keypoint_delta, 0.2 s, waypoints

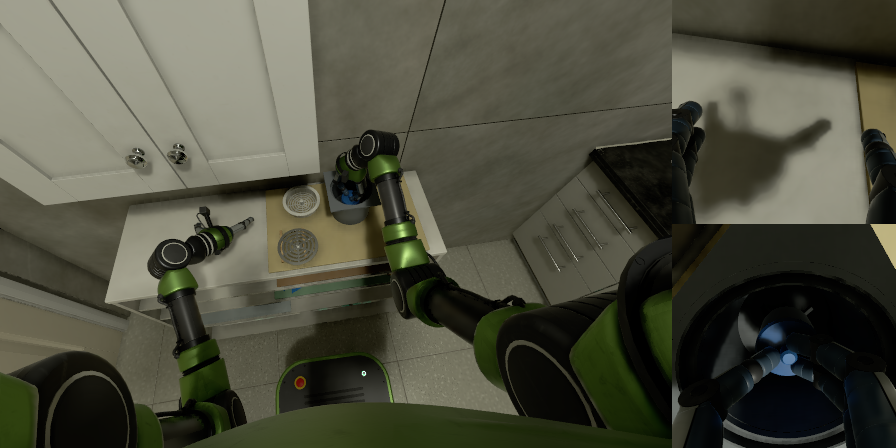R 44 715 534, 1 100 -2, 89 -2 -46, 6, tips 0 -12 145, 12 10 146, -12 12 146. L -330 725 426, -16 67 72, 98 0 21, 126, tips 0 75 145, 12 -74 147, -12 -74 147. Camera 1605, 0 86 51, 100 0 0

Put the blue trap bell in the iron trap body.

R500500500484499508515499492t500490501i500510501m500506500 L500500500
